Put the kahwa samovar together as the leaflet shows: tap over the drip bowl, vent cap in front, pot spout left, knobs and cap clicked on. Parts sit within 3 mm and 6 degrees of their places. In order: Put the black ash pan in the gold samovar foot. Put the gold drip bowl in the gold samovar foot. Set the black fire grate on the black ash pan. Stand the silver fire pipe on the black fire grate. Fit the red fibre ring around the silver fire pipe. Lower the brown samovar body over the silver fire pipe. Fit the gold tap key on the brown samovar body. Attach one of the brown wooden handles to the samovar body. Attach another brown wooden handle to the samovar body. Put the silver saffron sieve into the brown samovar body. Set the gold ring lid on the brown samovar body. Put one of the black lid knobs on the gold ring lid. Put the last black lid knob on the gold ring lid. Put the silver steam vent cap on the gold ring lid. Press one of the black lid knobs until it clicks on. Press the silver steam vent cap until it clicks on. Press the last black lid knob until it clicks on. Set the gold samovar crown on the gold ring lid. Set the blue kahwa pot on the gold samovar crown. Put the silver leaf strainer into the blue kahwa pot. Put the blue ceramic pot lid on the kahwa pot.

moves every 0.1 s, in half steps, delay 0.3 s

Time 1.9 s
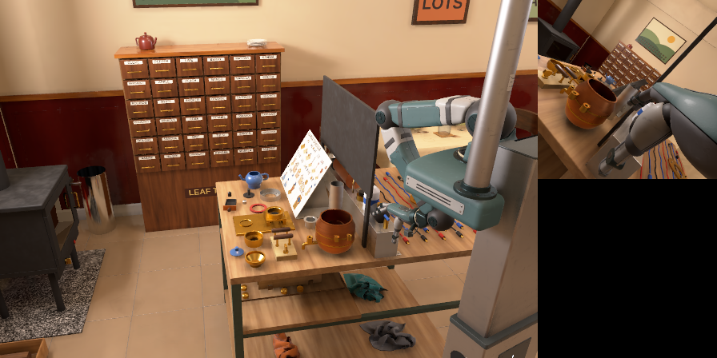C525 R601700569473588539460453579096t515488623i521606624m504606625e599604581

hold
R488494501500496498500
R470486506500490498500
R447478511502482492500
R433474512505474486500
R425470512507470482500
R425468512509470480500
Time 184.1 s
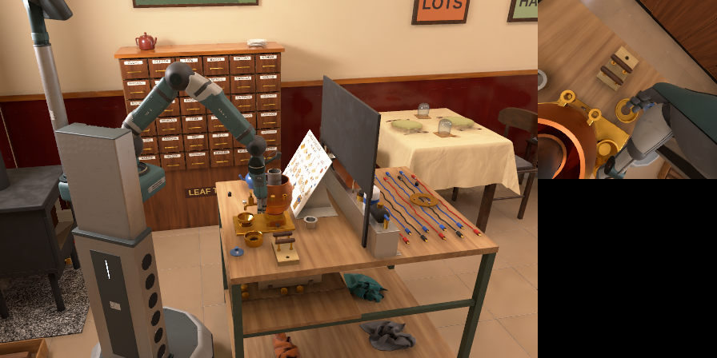C525 R495700617494580560508560421096t515484621i521597625m504596625e427581615

R543530440t500512501i500488500m500488500
R541532440t500512500i500488500m500488500
R539534442500498498500t500511500i500488500m500493500
R537534444t500511500i500495500m500495500
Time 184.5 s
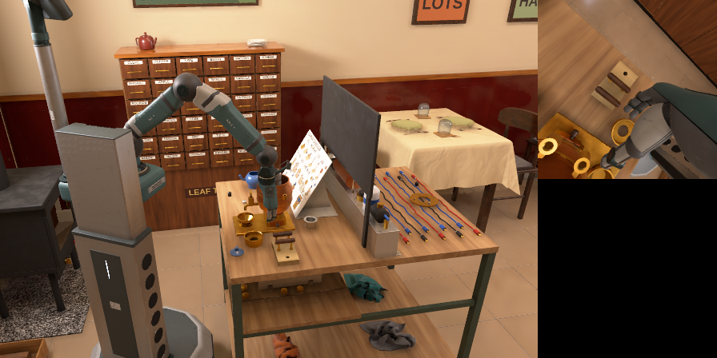C525 R502704605492580560509560421073t515496624i521585626m504582625e432587610

R537532446t500511500i500496500m500497500
R532530454t500511500
R528528459500498500500t500511500
R524526467t500502500i500497500m500498500
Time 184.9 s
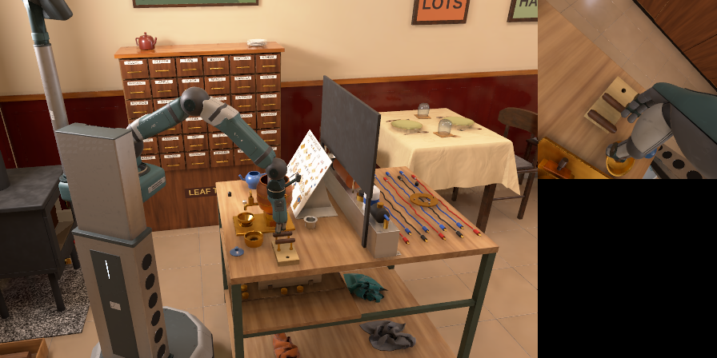C525 R510711593492580560510560421048t515510625i521572626m504572625e439597603

R519524473t500504500i500499500m500499500
R513520485i500498500m500499500
R506516494t500508499i500497499m500498500
R504510498t500502500i500501500m500501500
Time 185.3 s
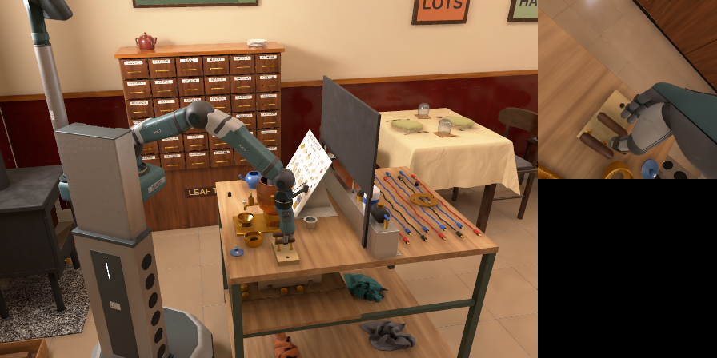C525 R516717585491580560511560421036t515520625i521570626m504570625e443608599

Rm500501500
R500500500
hold
R498500502
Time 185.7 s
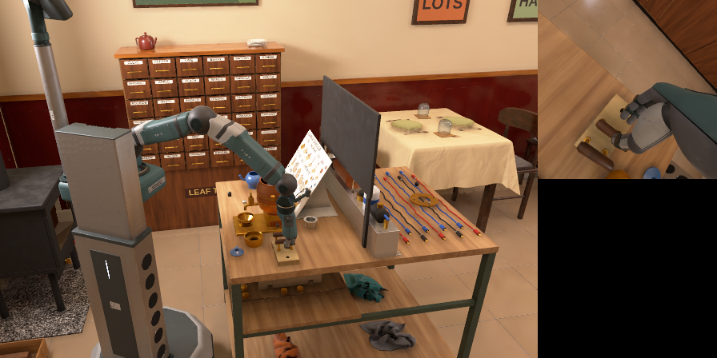C525 R518720583491580560511560421031t515524624i521569625m504570625e445612597

R498504504
R498506506500498498500
R498508506
R496508506500498500500
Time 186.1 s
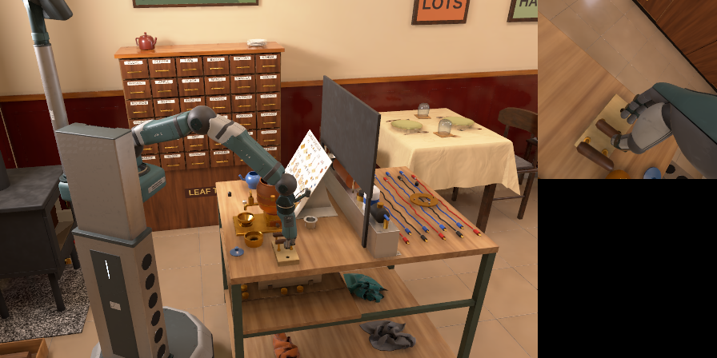C525 R517720584491580560511560421032t515523625i521570625m504570625e445612597

R496510506
R498510508500498500500
R498508508
R498508506
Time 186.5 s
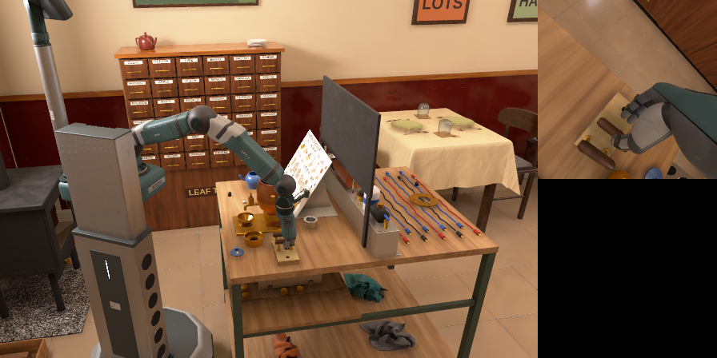C525 R517722585491580559512560421032t515523625i521570625m504570625e445612598

R500508506
R500508506500498500500
R500508508
R498508508
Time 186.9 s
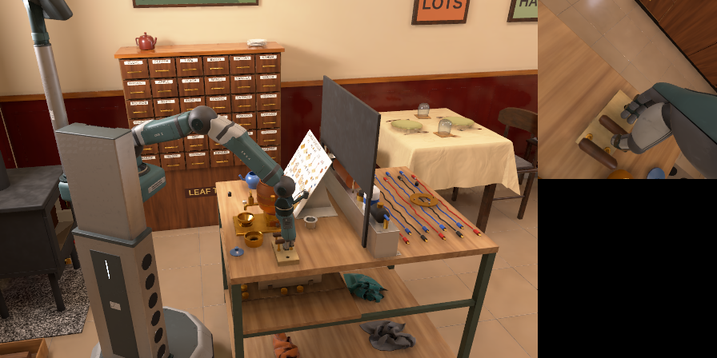C525 R516724586490580559513560421032t515523625i521570625m504570625e445612598

R498510506
R500508506500498500500
R500508506
R500508508
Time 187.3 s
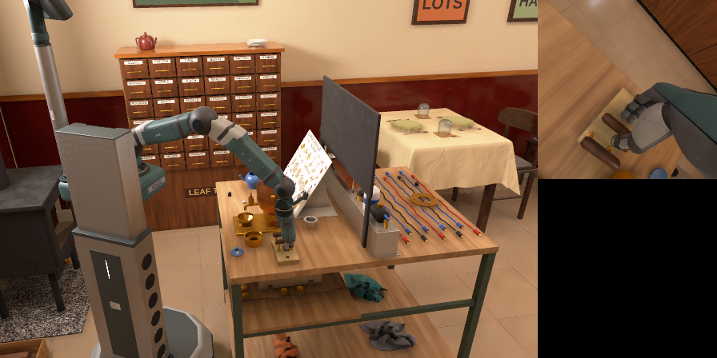C525 R516725588490580559514560421032t515523625i521570625m504570625e446613599

hold
R498502502
hold
hold
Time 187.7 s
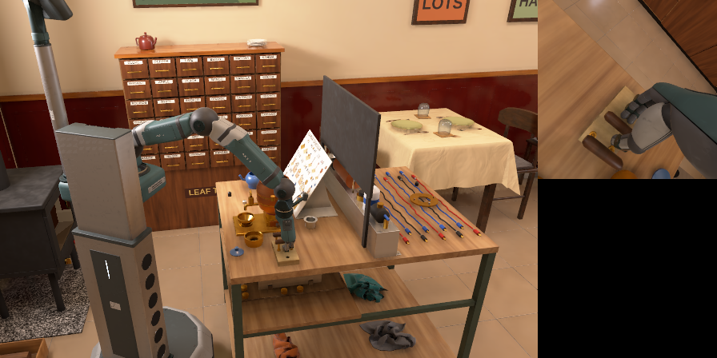C525 R516727589489580559514560421032t515523625i521570625m504570625e446614600

Rt500506500i500495500m500495500
hold
Rt500506500i500494500m500495500
Rt500505500i500494500m500495500
Rt500502500i500498500m500499500
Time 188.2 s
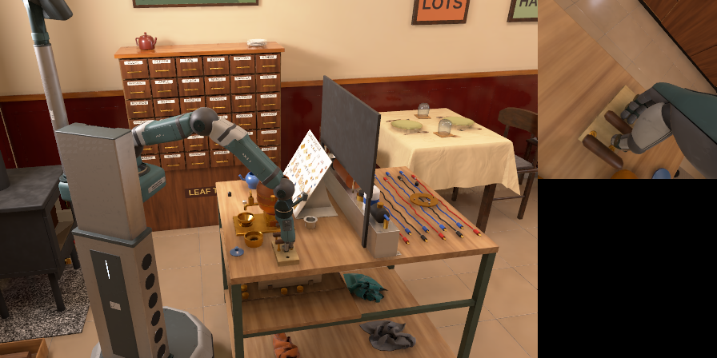C525 R516727589489580559514560421030t515524625i521569626m504569625e446614599

Rt500508498i500494498m500497499
Rt500504499i500496499
Rt501510497i500492498m500496499
Rt502516494i499488496m500494498
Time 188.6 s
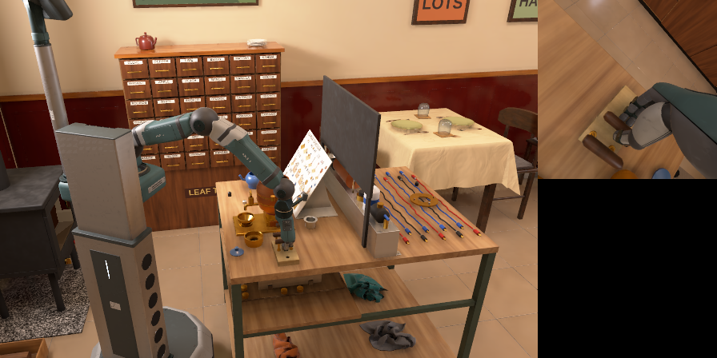C525 R516727589489580559514560421017t515531625i521562626m504563625e446614599

Rt502518494i499488496
hold
Ri499487495
R500498500
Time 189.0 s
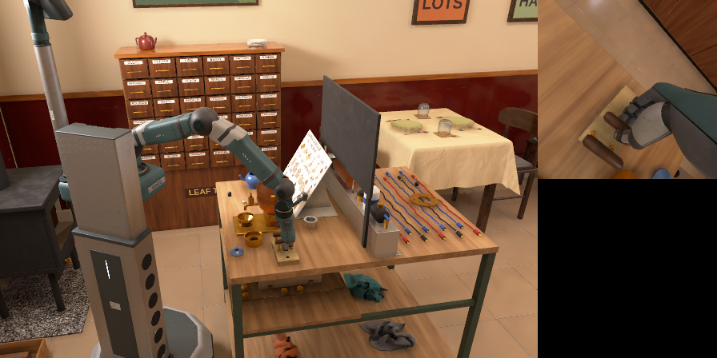C525 R516727589489580559514560421014t515533624i521561625m504562625e446614599

R500492500
R500482500
R500472500
R500464500
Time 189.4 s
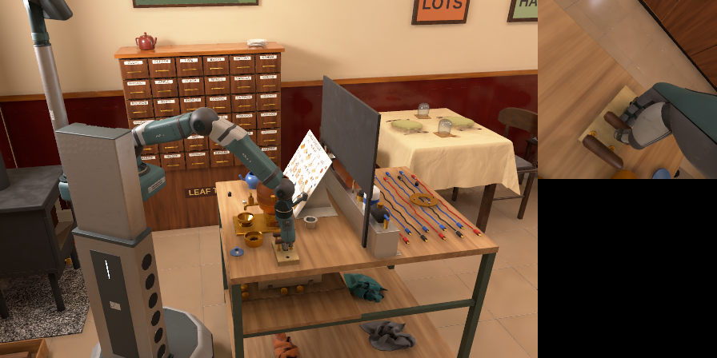C525 R516727589489580559514560421013t515534624i520561625m504562625e446613599

R500466500
R500472500
R500486500
R500494500
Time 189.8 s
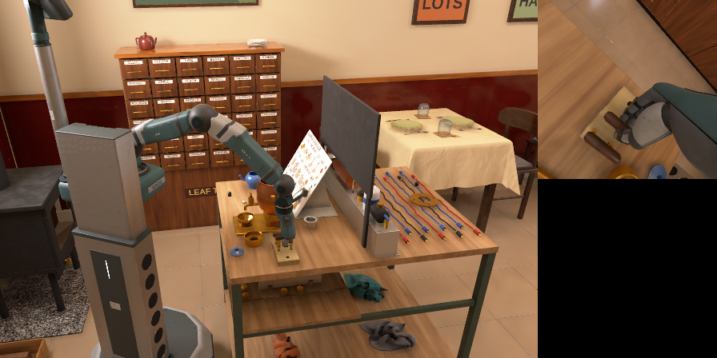C525 R516722589489580559514560421013t515533624i520561625m504562625e445610600

hold
hold
R499480510
R497456520500498502500
R496432530
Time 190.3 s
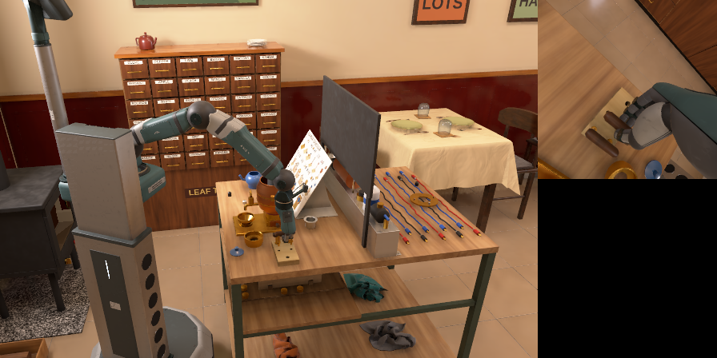C525 R516718589489580559514560421013t515533624i520561625m504562625e444608600

R496418536500498500500
R496408546500498500500
R493404552
R491408558
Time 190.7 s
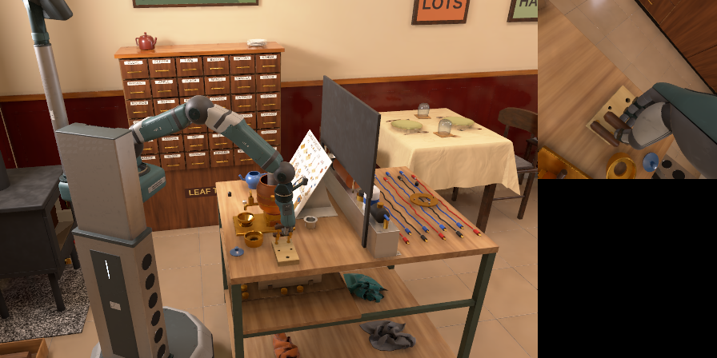C525 R516711593488580559515560422013t515533624i520561625m504562625e442603602

R491414566
R490428574500500500500
R488442577
R486460571
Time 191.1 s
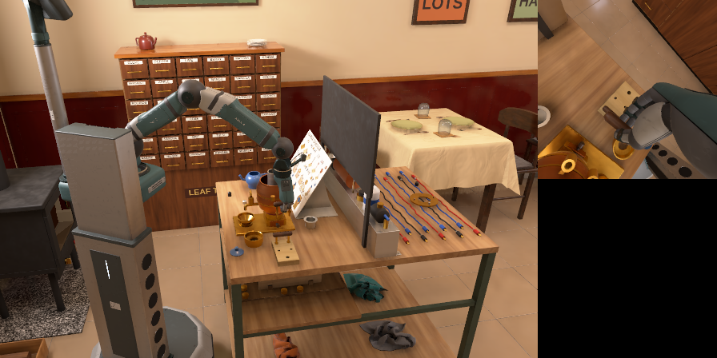C525 R514689605489580559516560422013t515533624i520561625m504562625e433588611

R489478561
R492496546
R494508532
hold
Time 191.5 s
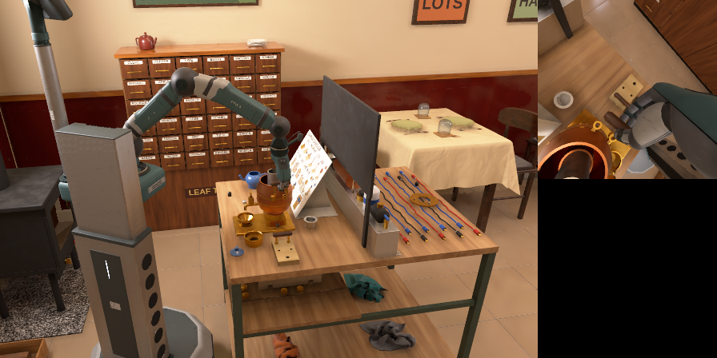C525 R512679618489580559516560422013t515533624i520561625m504562625e429583616

R500502504
hold
hold
R500502500
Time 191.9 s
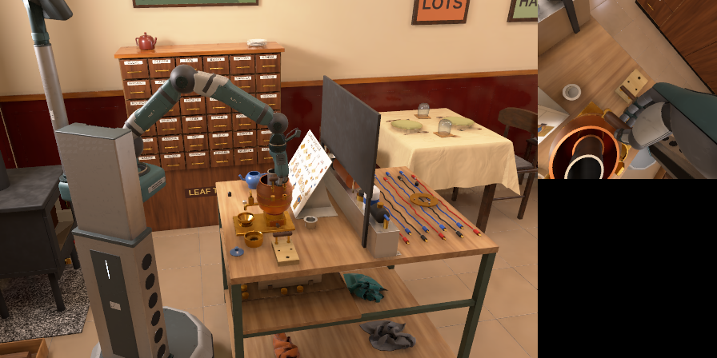C525 R511679625488580559516560422013t515533624i520561625m504562625e428582619

R500508500
R498510500
R498512500
R498512498
R500512498
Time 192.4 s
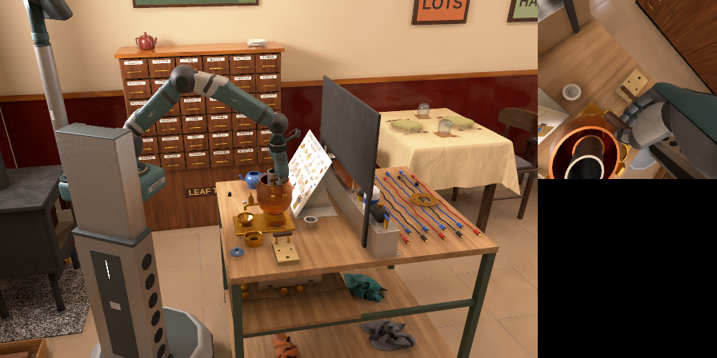C525 R511680625488580559516560422013t515533624i520561625m504562625e429582619

R500512500
R500512500
R498512500
R500510500
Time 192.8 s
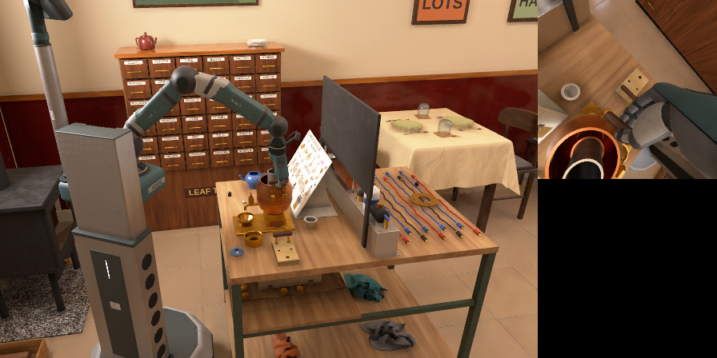C525 R510683625488580559516560422013t515533624i520561625m504562625e429583619

R500510500
R500512500
R500512500
R500510500t501517494i500488496m500494497
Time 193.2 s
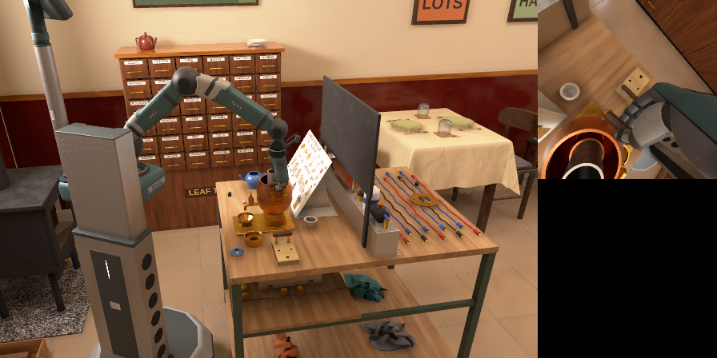C525 R510685625488580559516560422013t515533624i520561625m504562625e430584619

R500506500
R500504500
Rt500509497i500494498m500497499
Rt501500500i499500500m500500501
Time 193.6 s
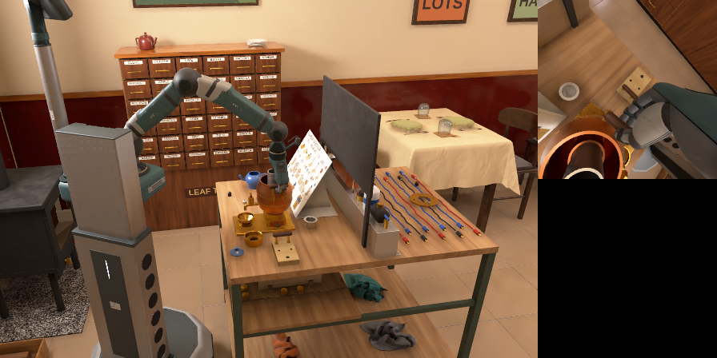C525 R510687625488580559516560422013t515533624i520561625m504561625e431585619

Rt500498500i500502500m500502500
Rt500496500i500504500m500504500
Rt500493500i500507500m500508500
Rt500493500i500506500m500506500
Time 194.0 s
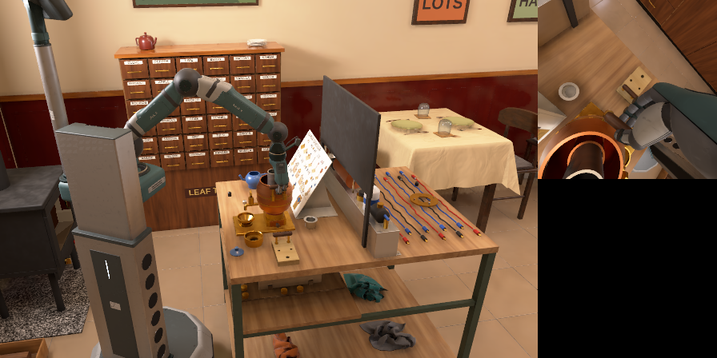C525 R511688625488580559516560422014t515532624i520561625m504562625e431585619

Rt500496500
hold
Ri501501500
hold
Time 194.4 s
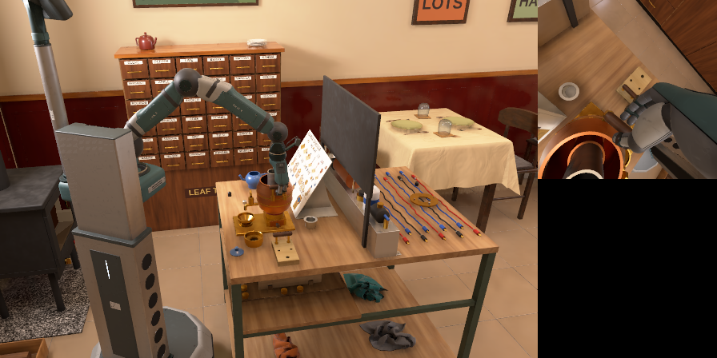C525 R511688625488580559516560422028t515526624i520568625m504569625e431585619

hold
R501484488500504500500
R503468474500506500500t501499500i500501500m500501500
R506466460500506500500
R507482452500506500500
R509520444t500499500
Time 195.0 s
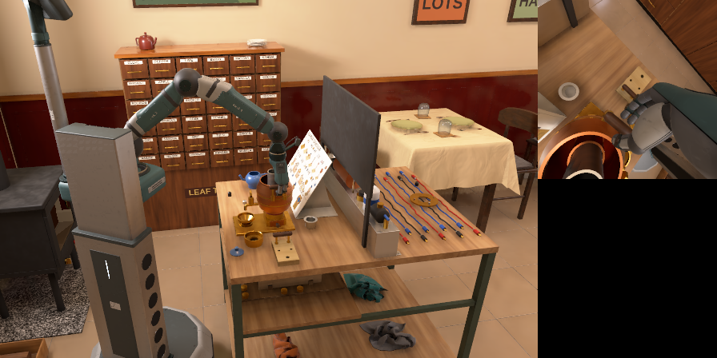C525 R511687624489580559515560422030t515525624i521569625m504569625e431584619

R509560438
R509586436
R509594440
R507596444
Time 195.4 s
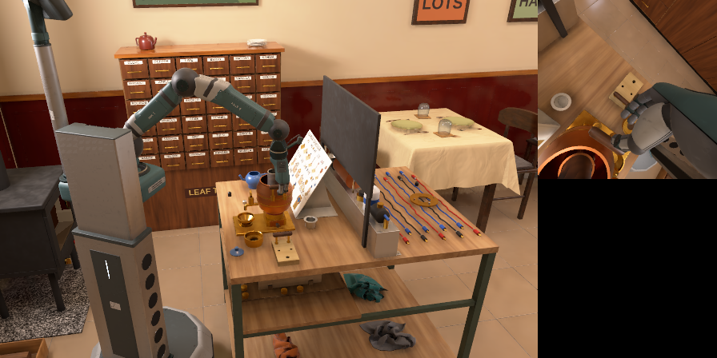C525 R512686613491580560512560421032t515523624i521570625m504570625e433587613

R507592450500502500500
R508580458
R506568466
R503552480
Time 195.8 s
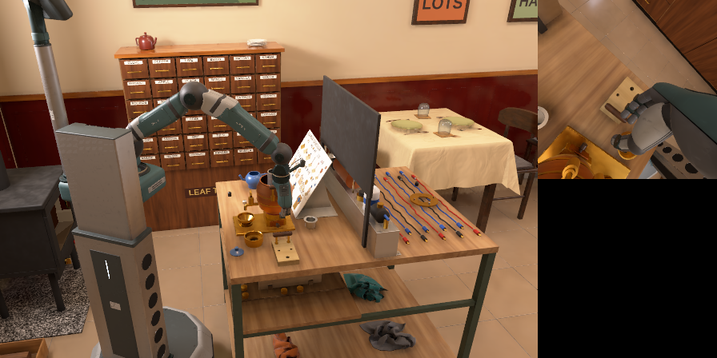C525 R514703602491580560512560421033t515523624i521570625m504570625e438595608

R500538492
R500520500
hold
hold
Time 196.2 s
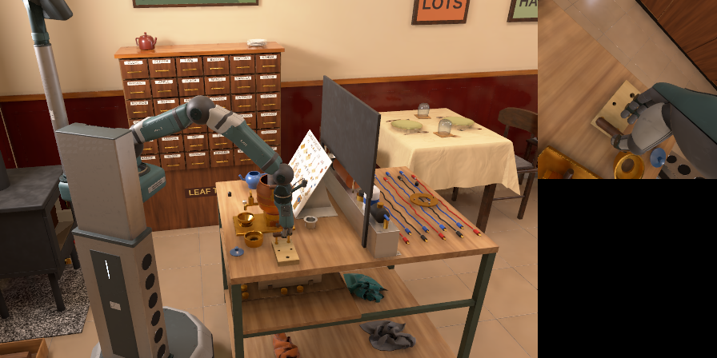C525 R515718595491580560511560421033t515523624i521570625m504570625e444607603

hold
R500502502
R500504504
R498508506
R498508506
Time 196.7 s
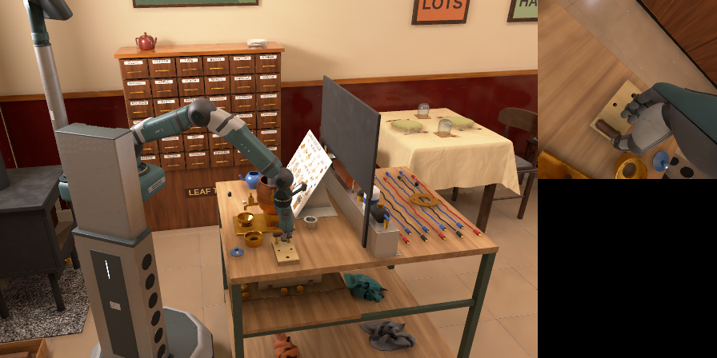C525 R515720595491580560511560421033t515523624i521570625m504570625e444607603

R498508506
R498508508
R498510508500498498500
R500510508
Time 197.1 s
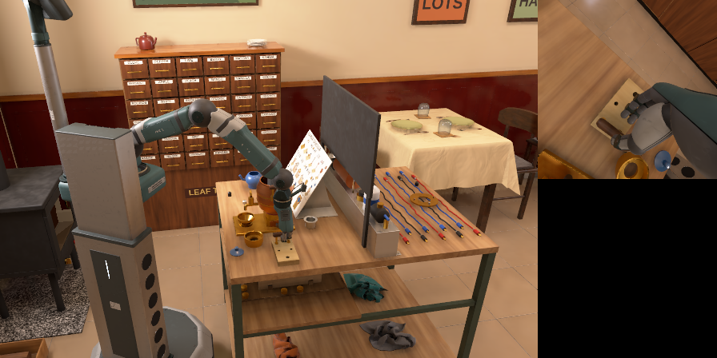C525 R515721596491580560511560421033t515523624i521570625m504570625e444607604

R500508506500498500500
R500508506
R498508506
R498508508500498500500
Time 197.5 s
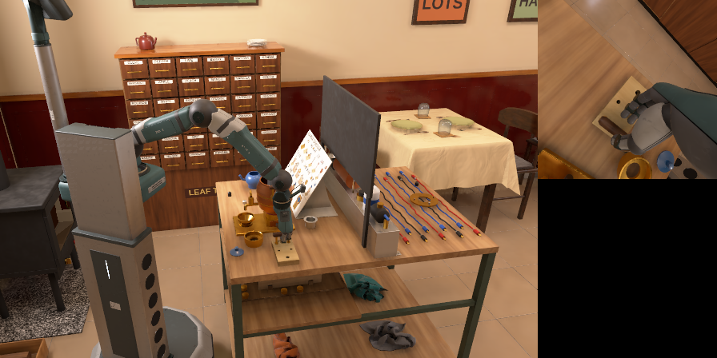C525 R514723598491580559512560421033t515523624i521570625m504570625e445608604

R500508508
R500510508
R500510506
R498510506
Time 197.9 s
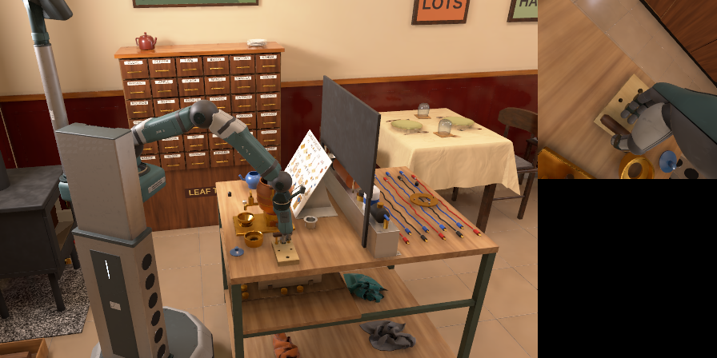C525 R514725599491580559513560421033t515523624i521570625m504570625e445609605

R498506504500498500500
hold
hold
R500500500t500505500i500495500m501495500
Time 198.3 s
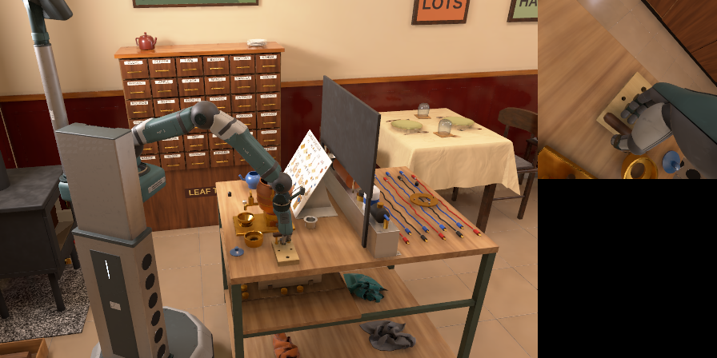C525 R514727600490580559513560421033t515523624i521570625m504570625e446610605

Rt500510500m501491500
Rt500504500i500495500m500496500
Rt500503500i500495500m500496500
Ri500497500m500499500
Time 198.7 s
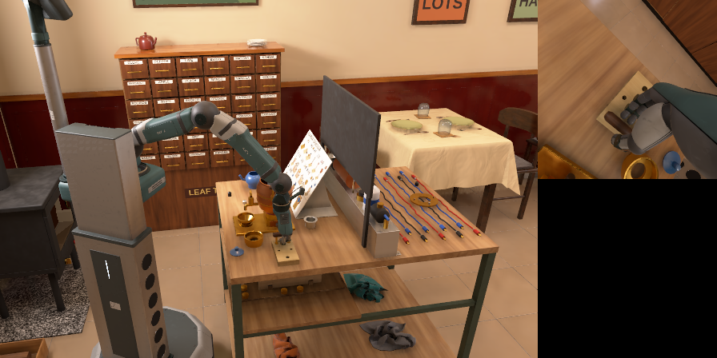C525 R514727601490580559514560421024t515527624i521567625m504566625e446610605

Rt500504499i500498499
Rt500503500i500498500m500498500
Rt500505499i500496499
Rt501511497i499491498m500496499
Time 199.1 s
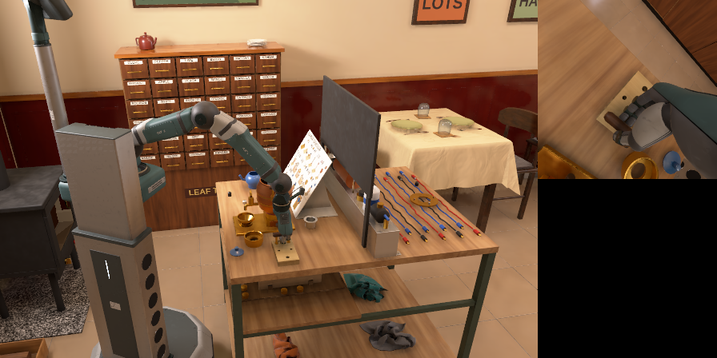C525 R514727601490580559514560421018t515531624i521563625m504563625e446610605

Rt502517494i499488496m500494498
hold
Rt502517494i500488496m500494497
R500498500
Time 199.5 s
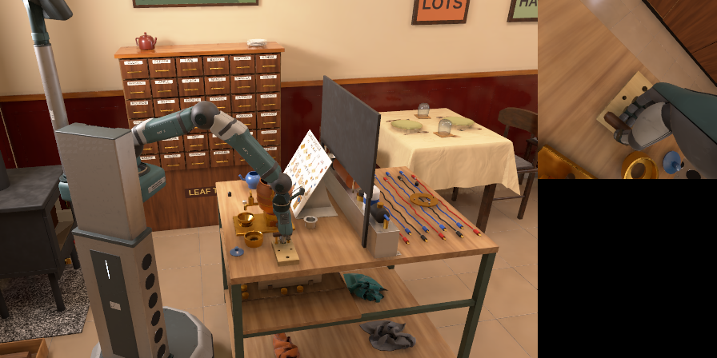C525 R514727601490580559514560421014t515533624i521561625m504562625e446610605

R500492500i499488496
R500482500
R500472500
R500466500
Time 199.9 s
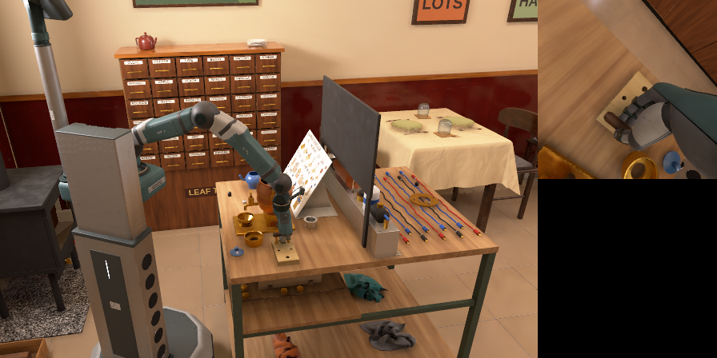C525 R514727601490580559514560421013t516533624i522560625m504561625e446610605

R500466500
R500472500
R500484500
hold
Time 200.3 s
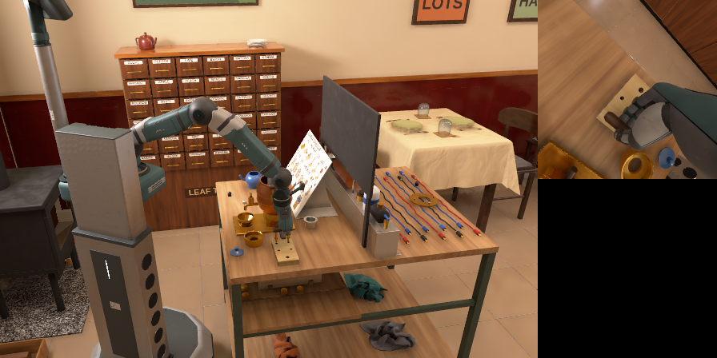C525 R514721601490580559514560421013t516533624i521561625m504561625e445607606

hold
R481484511
R461464522500494502500
R440442535500480500500
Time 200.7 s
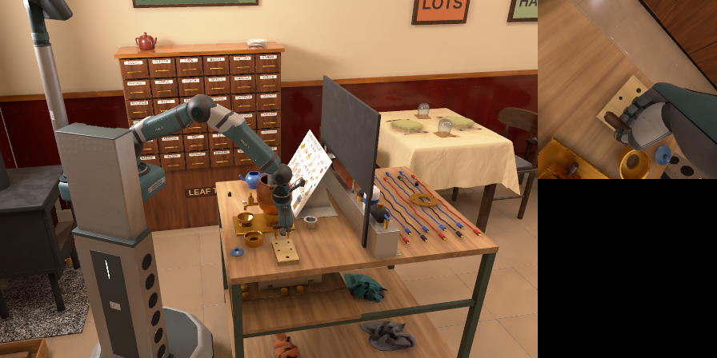C525 R514719601490580559514560421013t516533624i521561625m504561625e444604606

R428430542500466500500
R423422550500452500500
R423420554500442502500
R433426553500438502500t501516494
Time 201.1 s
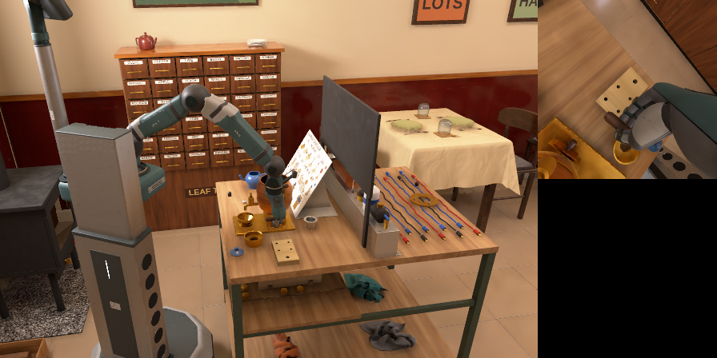C525 R505710606485580558521560423013t516533623i521561625m504561625e439596608

R443434549500436502500
R455444548500436502500
R466450546500436502500
R474458545500436502500
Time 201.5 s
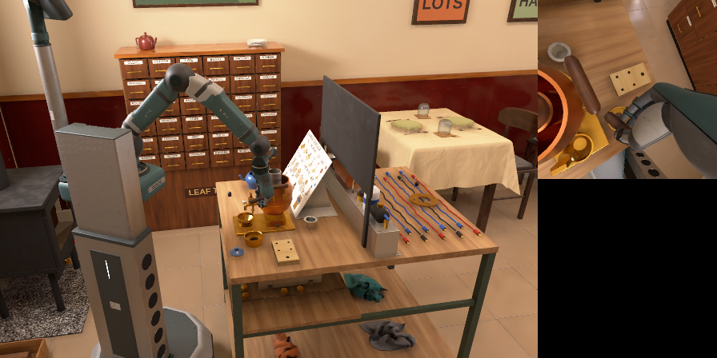C525 R489695616463580547549560437013t515533623i521561625m504561625e426580614

R480462543500438502500
R486466543500438502500
R490468544500438502500
R492472544500438500500
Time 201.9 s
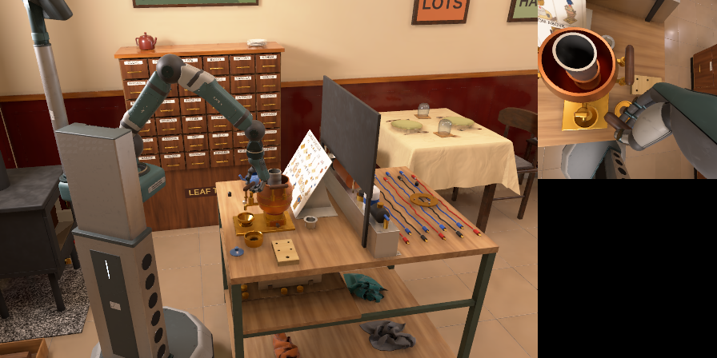C525 R482685625446580526572560465013t515533623i521560625m504561625e418573619

R496474544500438500500
R498476544500438500500
R500478542500438500500
R502480542500438500500
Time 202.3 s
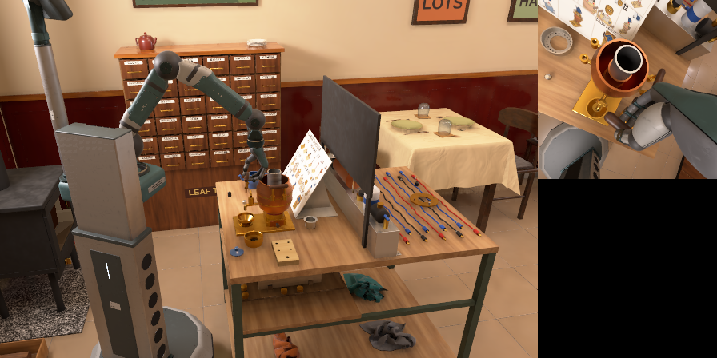C525 R479679633440580500580560500013t515533623i521560625m504561625e414571624

R502482544500438500500
R506484544500440500500
R508484544500440500500
R512486547500438500500
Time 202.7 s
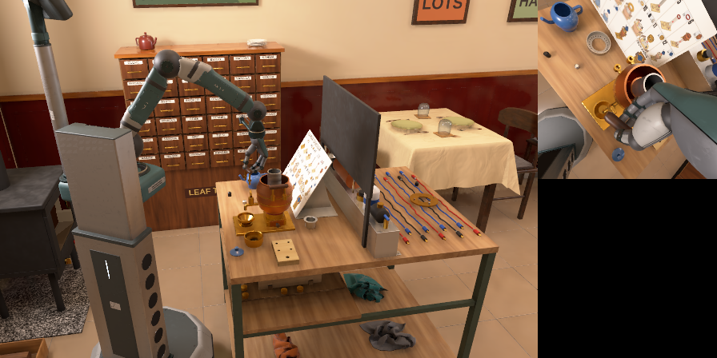C525 R480674641446580474572560535013t515533623i521560625m504561625e413571628

R514488547500438500500
R518492547500438500500
R524494547500438500500
R529498550500438500500
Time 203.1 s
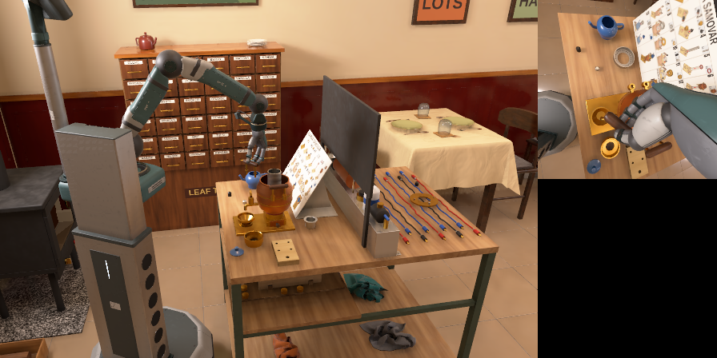C525 R483671651465580451546560565013t515533623i521560625m504561625e414572634

R535502550500440498500
R540508548500442498500
R544514546500446500500
R542524540500456500500t500516495i500487495m500495498
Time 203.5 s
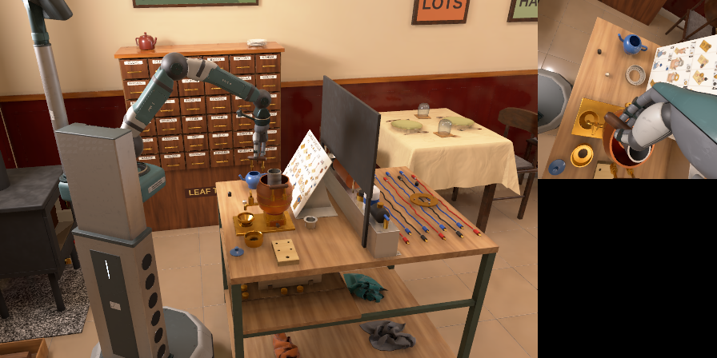C525 R489670659486580441518560578013t515533623i521560625m504561625e417575638

R536530532500466500500
R523534519500480498500
R513532511
R506520504
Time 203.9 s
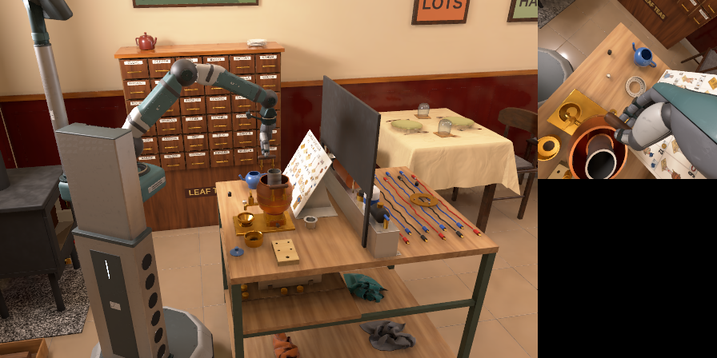C525 R499675669509580440488560579013t514533624i521560625m504561625e425583645

hold
hold
Rt503517494i499489496
R500500500
